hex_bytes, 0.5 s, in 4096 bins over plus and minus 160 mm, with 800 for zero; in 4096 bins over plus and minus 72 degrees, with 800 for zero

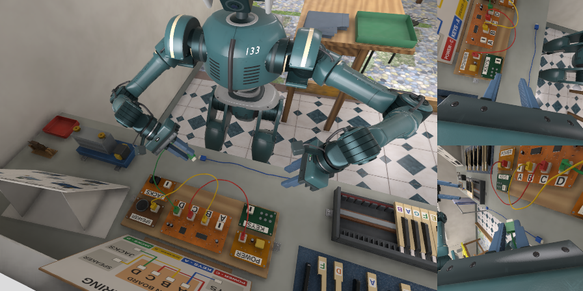R -130 587 421, 70 68 -21, -71 68 -17, 19. L 159 556 313, -46 87 18, 33 -2 94, 38. Base. Camera 770, -4 79 61, 100 5 0

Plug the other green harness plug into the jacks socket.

8109F567176982CD95EB2800800800800800800A79800800800
